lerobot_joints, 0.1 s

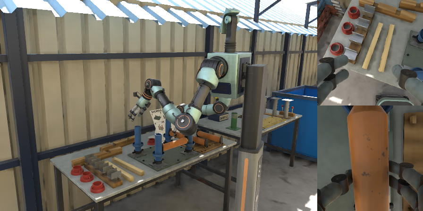R joints 12 3 74 0 -77 107, 512 -269 123, 14 -5 -99, -30 -96 0, 40, tips 0 -28 145, 12 29 147, -12 29 147. L joints 5 33 128 30 -96 110, 501 320 417, 52 0 -85, 0 -100 0, 62, tips 0 40 145, 12 -39 146, -12 -39 146. Torso joints 873. Base. Camera -409 1553 827, 51 -83 -22, -85 -52 1
{"right_j1.pos": 11.8, "right_j2.pos": 2.7, "right_j3.pos": 73.9, "right_j4.pos": -0.1, "right_j5.pos": -77.3, "right_j6.pos": 106.9, "right_grip.pos": 32, "right_thumb_x.pos": 0.0, "right_thumb_y.pos": -28.2, "right_thumb_z.pos": 144.9, "right_index_x.pos": 11.5, "right_index_y.pos": 29.2, "right_index_z.pos": 146.5, "right_middle_x.pos": -11.5, "right_middle_y.pos": 28.5, "right_middle_z.pos": 146.7, "left_j1.pos": 4.9, "left_j2.pos": 33.4, "left_j3.pos": 128.2, "left_j4.pos": 29.7, "left_j5.pos": -96.2, "left_j6.pos": 110.1, "left_grip.pos": 49, "left_thumb_x.pos": 0.0, "left_thumb_y.pos": 40.1, "left_thumb_z.pos": 145.4, "left_index_x.pos": 11.5, "left_index_y.pos": -38.6, "left_index_z.pos": 146.4, "left_middle_x.pos": -11.5, "left_middle_y.pos": -38.7, "left_middle_z.pos": 146.4, "t1.pos": 873.1, "forward.pos": 0.0, "left.pos": 0.0, "turn_left.pos": 0.0}

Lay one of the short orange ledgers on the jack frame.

{"right_j1.pos": 11.8, "right_j2.pos": 2.7, "right_j3.pos": 73.8, "right_j4.pos": 0.1, "right_j5.pos": -77.4, "right_j6.pos": 106.8, "right_grip.pos": 33, "right_thumb_x.pos": 0.0, "right_thumb_y.pos": -30.2, "right_thumb_z.pos": 144.9, "right_index_x.pos": 11.5, "right_index_y.pos": 31.2, "right_index_z.pos": 146.5, "right_middle_x.pos": -11.5, "right_middle_y.pos": 30.5, "right_middle_z.pos": 146.7, "left_j1.pos": 5.0, "left_j2.pos": 33.4, "left_j3.pos": 128.1, "left_j4.pos": 29.7, "left_j5.pos": -96.2, "left_j6.pos": 110.1, "left_grip.pos": 49, "left_thumb_x.pos": 0.0, "left_thumb_y.pos": 40.4, "left_thumb_z.pos": 145.4, "left_index_x.pos": 11.5, "left_index_y.pos": -38.9, "left_index_z.pos": 146.4, "left_middle_x.pos": -11.5, "left_middle_y.pos": -39.0, "left_middle_z.pos": 146.5, "t1.pos": 873.0, "forward.pos": 0.0, "left.pos": -0.2, "turn_left.pos": 0.0}
